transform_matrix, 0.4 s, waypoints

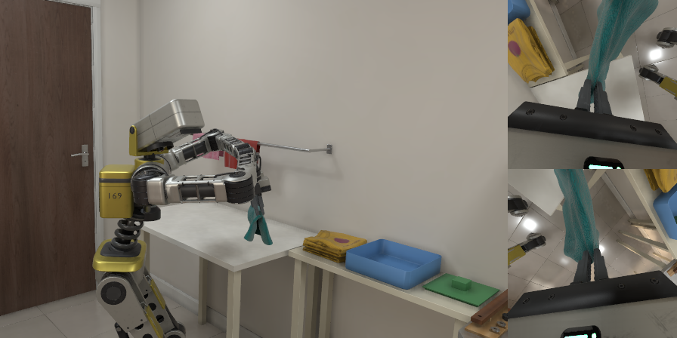R 436 -68 236, 25 0 -97, 97 0 25, 7. L 439 63 236, 26 0 -97, -97 0 -26, 8. Base. Camera 146 -1640 649, 16 97 -16, 99 -16 4
right matrix: 0.003 0.967 0.255 0.436 1.000 -0.002 -0.002 -0.068 -0.002 0.255 -0.967 0.236; gripper: 0.007
left matrix: -0.005 -0.967 0.255 0.439 -1.000 0.004 -0.004 0.063 0.003 -0.255 -0.967 0.236; gripper: 0.008
base: 0.000 0.000 0.000

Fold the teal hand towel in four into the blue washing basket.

right matrix: 0.022 0.968 0.250 0.437 1.000 -0.021 -0.006 -0.069 -0.001 0.250 -0.968 0.236; gripper: 0.005
left matrix: -0.005 -0.966 0.257 0.439 -1.000 0.006 0.002 0.063 -0.004 -0.257 -0.966 0.236; gripper: 0.004
base: 0.000 0.000 -0.256
